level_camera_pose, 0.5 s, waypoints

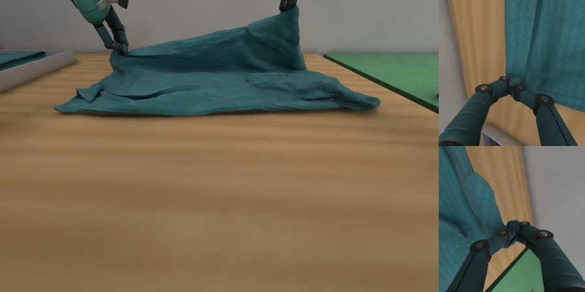R 170 -2 521, 6 75 66, 22 -66 72, 0, tips 0 0 145, 12 2 146, -12 11 145. L -288 92 532, -2 88 47, 0 47 -88, 0, tips 0 -1 143, 12 8 142, -12 -11 145. Base. Head 0 42. Camera 160, 0 67 74, 100 0 0
R542500380506575566522434572000t500500500i500500500m500500500 L428523383498588547500547412000t500500500i500500500m500500500 B500500500 E500500

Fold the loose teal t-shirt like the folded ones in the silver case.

R543503368504582557523444580000t500527480i500477487m500479490 L428524379498590545500545410000t500476483i500513492m500520491
